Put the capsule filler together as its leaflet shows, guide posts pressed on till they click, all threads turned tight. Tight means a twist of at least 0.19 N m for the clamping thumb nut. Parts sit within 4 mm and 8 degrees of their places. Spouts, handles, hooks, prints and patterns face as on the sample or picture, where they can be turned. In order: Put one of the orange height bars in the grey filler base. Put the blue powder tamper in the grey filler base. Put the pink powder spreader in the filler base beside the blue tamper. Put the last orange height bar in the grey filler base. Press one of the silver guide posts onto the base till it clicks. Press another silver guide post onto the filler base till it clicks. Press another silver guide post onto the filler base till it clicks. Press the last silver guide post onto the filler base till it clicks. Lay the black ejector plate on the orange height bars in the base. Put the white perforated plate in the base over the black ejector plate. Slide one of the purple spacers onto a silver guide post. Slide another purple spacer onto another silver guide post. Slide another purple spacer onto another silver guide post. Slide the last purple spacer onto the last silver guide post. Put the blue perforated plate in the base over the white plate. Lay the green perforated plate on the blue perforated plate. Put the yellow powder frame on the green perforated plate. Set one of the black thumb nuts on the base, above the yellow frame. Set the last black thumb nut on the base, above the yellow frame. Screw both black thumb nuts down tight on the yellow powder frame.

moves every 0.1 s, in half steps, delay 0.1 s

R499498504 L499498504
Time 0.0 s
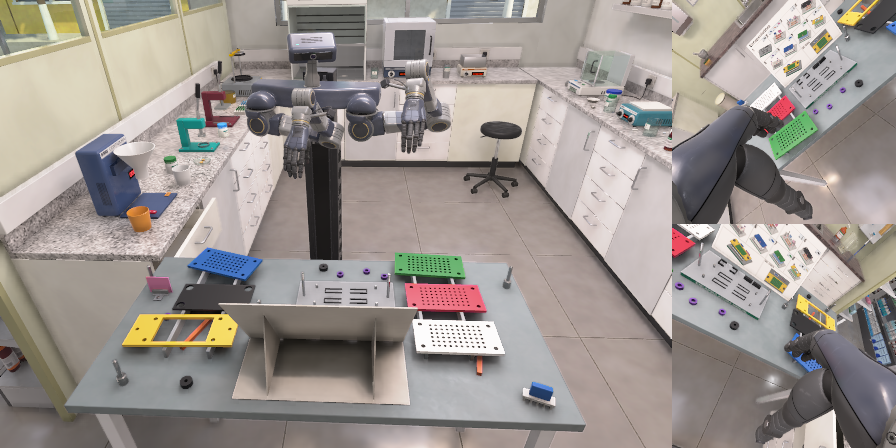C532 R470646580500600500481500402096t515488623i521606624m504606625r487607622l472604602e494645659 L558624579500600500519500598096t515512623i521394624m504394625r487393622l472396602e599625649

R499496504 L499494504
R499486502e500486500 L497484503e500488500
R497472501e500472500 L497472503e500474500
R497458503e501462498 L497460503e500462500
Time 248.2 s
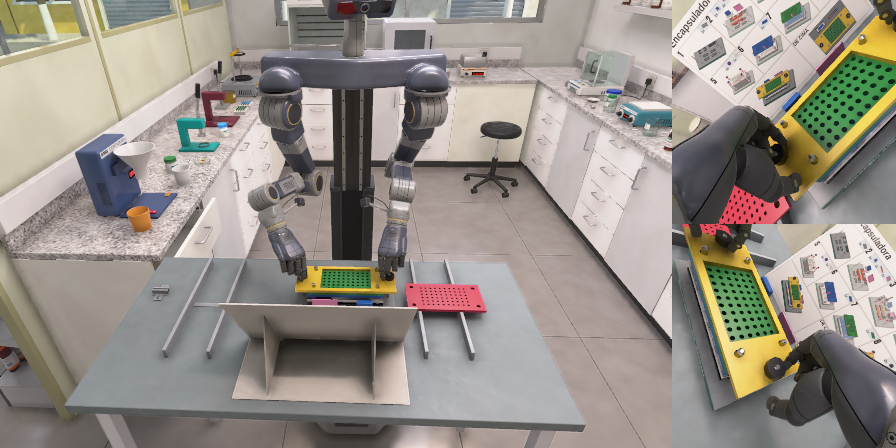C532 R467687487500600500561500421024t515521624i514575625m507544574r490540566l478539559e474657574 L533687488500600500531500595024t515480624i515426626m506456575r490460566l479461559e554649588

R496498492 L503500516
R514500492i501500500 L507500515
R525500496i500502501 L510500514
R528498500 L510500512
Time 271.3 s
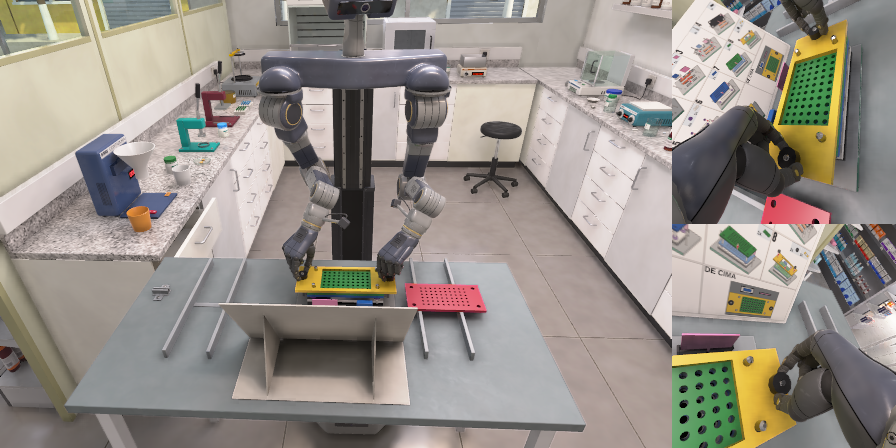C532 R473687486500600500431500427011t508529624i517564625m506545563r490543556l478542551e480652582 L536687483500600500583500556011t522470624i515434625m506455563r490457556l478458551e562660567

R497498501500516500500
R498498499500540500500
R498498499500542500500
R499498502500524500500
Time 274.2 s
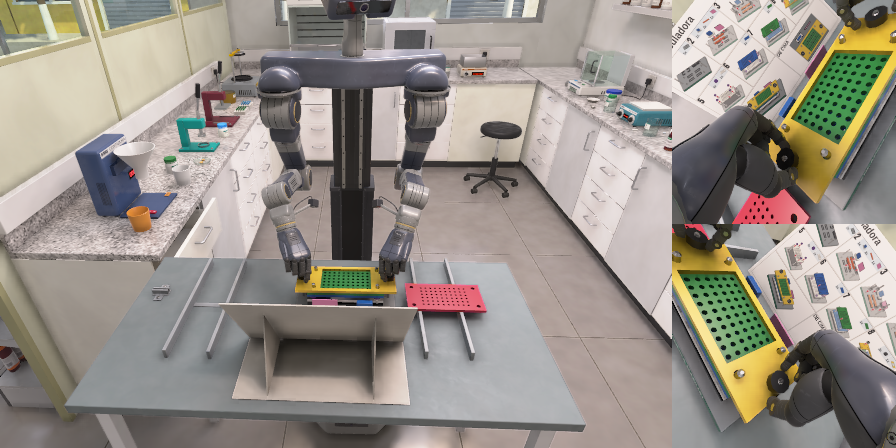C532 R473687486500600499552500415023t515520624i515573625m506543574r490540566l479539560e465656580 L535687483500600500552500585012t514472624i517435625m506455563r490457556l478458551e561656577

Lt496482494i501517494
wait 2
Lt497482494
hold
R504502500
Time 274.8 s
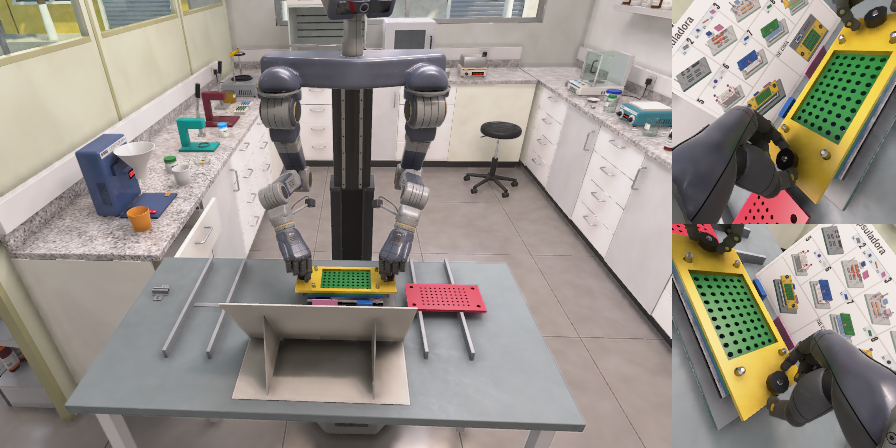C532 R473687486500600500553500415023t515520624i515574625m506543574r490540566l479539560e465656580 L535687483500600500553500585012t513472624i516435625m506455563r490457556l478458551e561656577

hold
R502500501 Lt499482494
hold
hold
R502500501500528500500
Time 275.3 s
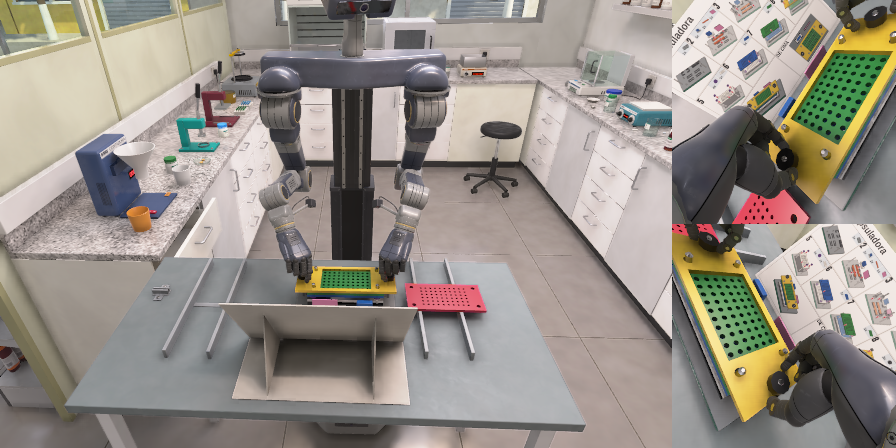C532 R473687486500600500553500415023t515520624i515573625m506543574r490540566l479539560e465656580 L535687483500600500553500585012t514472624i516435625m506455563r490457556l478458551e561656577

R502500501502552501500e517482534
R501498503500538500500
R499498502500514500500
hold
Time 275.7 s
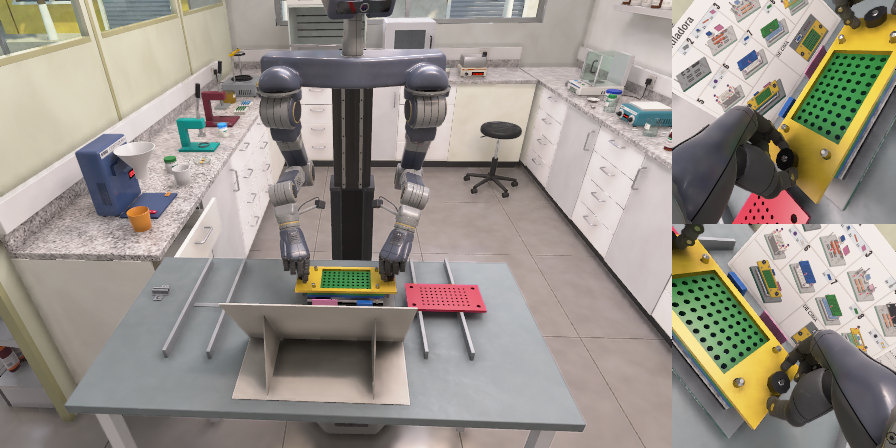C532 R473687486500600500529500404023t515520624i515573625m506543574r490540566l479539560e468654585 L535687483500600500553500585012t514472624i516435625m506455563r490457556l478458551e561656577

hold
Rt500503500i500496500
Rt500504500
Rt500504500i500495500
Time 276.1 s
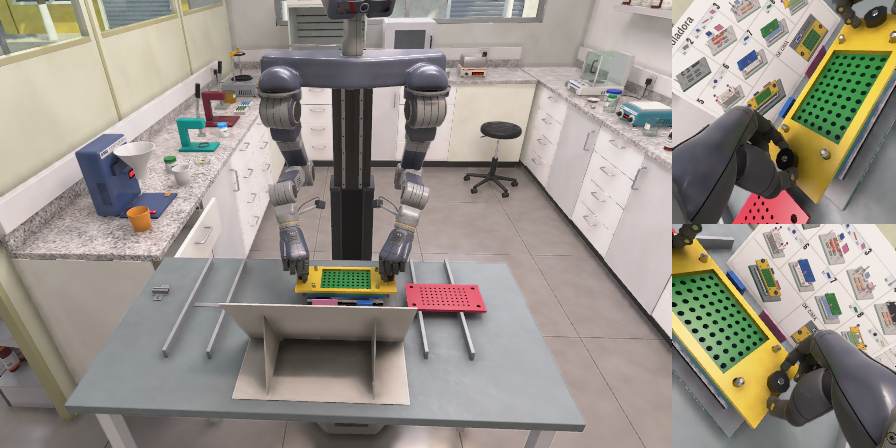C532 R473687486500600500529500404020t515522624i515571625m506543574r490540566l479539560e468654585 L535687483500600500553500585012t514472624i516435625m506455563r490457556l478458551e561656577

Rt500504500i500495500
Rt500503500i500495500
Rt500503500i500495500 Lt500482495
Rt500503500i499500500
Rt500499500i500499500
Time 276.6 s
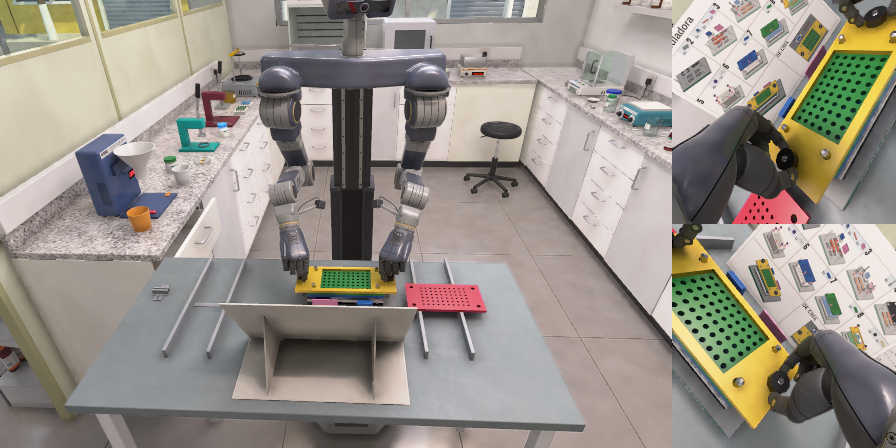C532 R473687486500600500529500404015t515526624i515567626m506543574r490540566l479539560e468654585 L535687483500600500553500585012t514472624i516435625m506455563r490457556l478458551e561656577

Rt500506499i501492498m500500499r500500499l500500499
Rt501513496i502484495m500500497r500500497l501500497
R502500501500506500500t502519494i503480493
R501500503500530500500m500500497r500500497
R501498503500554500500i503481494m500500497r500500497l501500497
R501498503499566502500t503517495m500500497
